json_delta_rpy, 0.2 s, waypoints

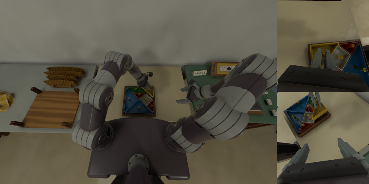R 343 -293 172, 26 51 -82, 89 -45 0, 94. L 448 -78 97, -16 -55 -82, -96 28 0, 15. Base. Camera 8 -1 830, 48 1 -88, 2 -100 0

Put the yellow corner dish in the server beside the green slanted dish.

{"right": {"position": {"x": -0.2, "y": 0.7, "z": 0.2}}, "left": {"position": {"x": -0.2, "y": 0.1, "z": -3.9}, "rotation": {"roll": 0.0, "pitch": -0.1, "yaw": 0.2}, "grip": 0.00}, "base": {"forward": 0.5, "left": 0.6, "turn_left": 0.0}}
